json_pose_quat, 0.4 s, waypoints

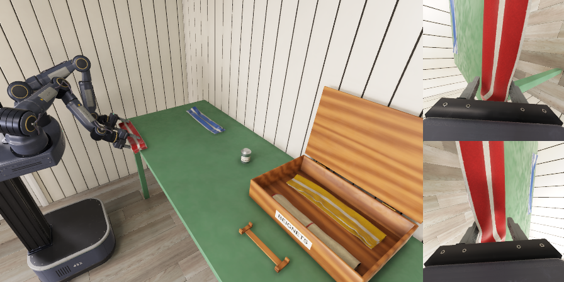R 532 -94 13, 82 0 -57, 57 0 82, 62. L 531 153 13, 82 0 -57, -57 -1 -82, 62. Base. Camera 315 -1353 794, 44 71 -55, 85 -52 -1
{"right": {"position": [0.532, -0.094, 0.013], "rotation": [0.327, 0.625, 0.629, 0.327], "gripper": 0.062}, "left": {"position": [0.531, 0.153, 0.013], "rotation": [0.326, -0.629, 0.625, -0.327], "gripper": 0.062}, "base": [0.000, 0.000, 0.000]}

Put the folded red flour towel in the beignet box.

{"right": {"position": [0.529, -0.095, 0.017], "rotation": [0.324, 0.628, 0.630, 0.323], "gripper": 0.054}, "left": {"position": [0.528, 0.152, 0.015], "rotation": [0.323, -0.631, 0.626, -0.324], "gripper": 0.054}}
